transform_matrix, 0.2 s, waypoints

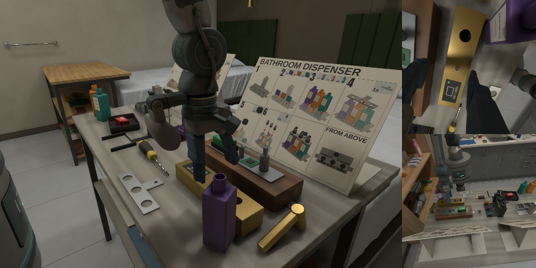R 473 -122 75, 0 0 -100, -99 11 0, 76. Camera 195 -447 357, 60 69 -40, 75 -66 -2
matrix: -0.113 -0.994 0.000 0.473 -0.994 0.113 -0.003 -0.122 0.003 0.000 -1.000 0.075; gripper: 0.076

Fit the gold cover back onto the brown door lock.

matrix: -0.111 -0.994 -0.006 0.470 -0.994 0.111 0.004 -0.124 -0.003 0.006 -1.000 0.072
